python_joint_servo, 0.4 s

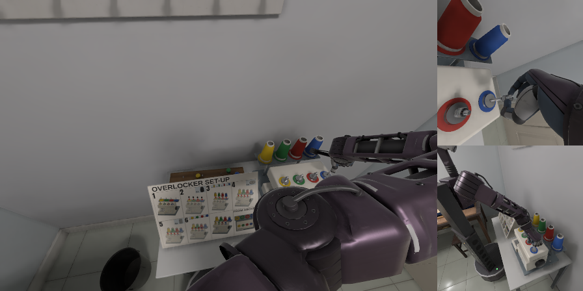R joints 61 130 -112 107 41 -50 95, 14 -637 257, -27 -3 -96, 0 -100 3, 4, tips 15 26 91, 15 48 92, 5 37 56, -8 35 50, -18 34 45. Torso joints 769. Base. Head -45 46. Camera 105 -61 751, 49 -49 -72, -71 -71 0
arm.servo_j([1.060, 2.270, -1.946, 1.869, 0.720, -0.878, 1.667])
arm.gripper.move(0.004)
arm.move_thumb(0.015, 0.026, 0.091)
arm.move_index(0.015, 0.048, 0.092)
arm.move_middle(0.005, 0.037, 0.056)
arm.move_ring(-0.008, 0.035, 0.050)
arm.move_little(-0.018, 0.034, 0.045)
torso.move(0.769)
base.move(0.000, 0.000, 0.000)
head.move(-0.785, 0.804)

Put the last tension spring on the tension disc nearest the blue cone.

arm.servo_j([1.146, 2.218, -2.057, 1.824, 0.647, -0.876, 1.722])
arm.gripper.move(0.000)
arm.move_thumb(0.015, 0.030, 0.089)
arm.move_index(0.016, 0.044, 0.090)
arm.move_middle(0.005, 0.037, 0.057)
head.move(-0.782, 0.804)
